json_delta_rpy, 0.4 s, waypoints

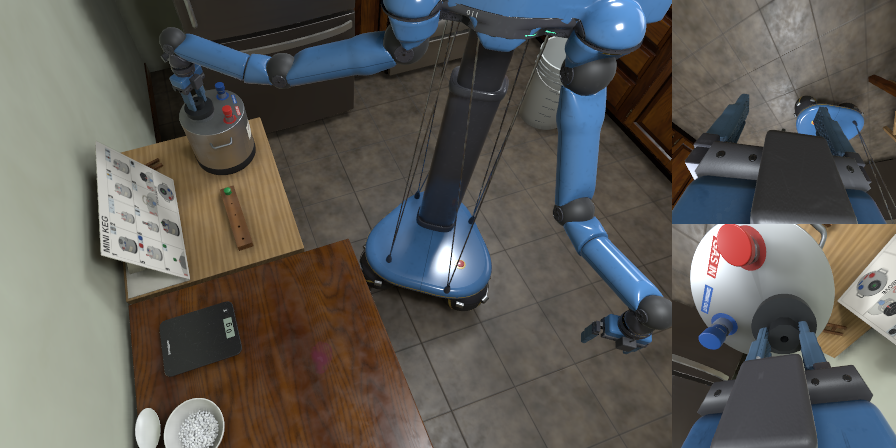R 150 -865 263, 0 0 -100, 97 -22 0, 42. L 526 471 85, 0 0 -100, 0 -100 0, 94. Base. Camera 1053 -87 1250, -50 -17 -85, -29 96 -3

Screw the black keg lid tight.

{"right": {"position": {"x": -0.3, "y": 0.8, "z": -1.4}, "rotation": {"roll": 0.0, "pitch": 0.0, "yaw": -46.4}, "grip": 0.34}, "left": {"position": {"x": -0.2, "y": 0.3, "z": -0.1}}, "base": {"forward": -0.1, "left": 0.1, "turn_left": 0.0}}
